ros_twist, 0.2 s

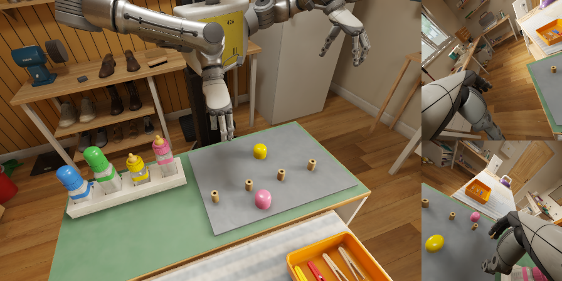R 566 -227 1003, 0 0 -100, 95 -32 0, 57, tips 13 14 134, 25 87 135, 7 87 135, -11 43 71. L 530 242 1096, 0 0 -100, -96 -29 0, 104, tips 9 10 133, 25 -112 135, 7 -113 135, -11 -113 131. Base. Camera 1024 -445 1413, -70 26 -66, 42 90 -9

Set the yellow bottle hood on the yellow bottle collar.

right_twist: {linear: {x: 0.039, y: 0.207, z: -0.094}, angular: {x: 0.01, y: 0.00, z: 0.32}}
right_gripper: {position: 0.057}
right_thumb: {thumb_x: 0.000, thumb_y: 0.000, thumb_z: 0.000}
right_index: {index_x: 0.000, index_y: 0.000, index_z: 0.000}
right_middle: {middle_x: 0.000, middle_y: 0.000, middle_z: 0.000}
right_ring: {ring_x: 0.000, ring_y: 0.000, ring_z: 0.000}
left_twist: {linear: {x: 0.000, y: 0.000, z: 0.000}, angular: {x: 0.00, y: 0.00, z: 0.00}}
left_gripper: {position: 0.104}
left_thumb: {thumb_x: 0.000, thumb_y: 0.000, thumb_z: 0.000}
left_index: {index_x: 0.000, index_y: 0.000, index_z: 0.000}
left_middle: {middle_x: 0.000, middle_y: 0.000, middle_z: 0.000}
left_ring: {ring_x: 0.000, ring_y: 0.000, ring_z: 0.000}
cmd_vel: {linear: {x: 0.000, y: 0.000}, angular: {z: 0.00}}
